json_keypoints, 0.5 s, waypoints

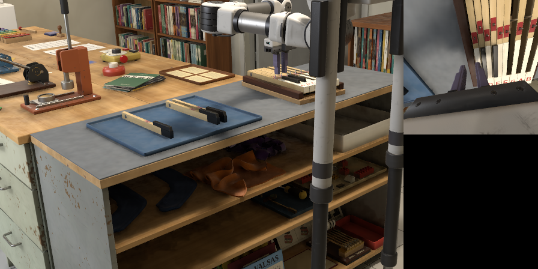R 667 -249 103, 0 -1 -100, -7 -100 1, 22. Camera -723 1136 573, 76 -56 -34, -61 -79 -5
{"arm": {"points": [668.0, -248.5, 222.6, 669.0, -228.6, 102.4, 666.0, -270.0, 102.7]}}

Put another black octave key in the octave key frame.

{"arm": {"points": [668.7, -38.6, 223.3, 669.0, -18.3, 103.2, 668.9, -59.9, 103.4]}}
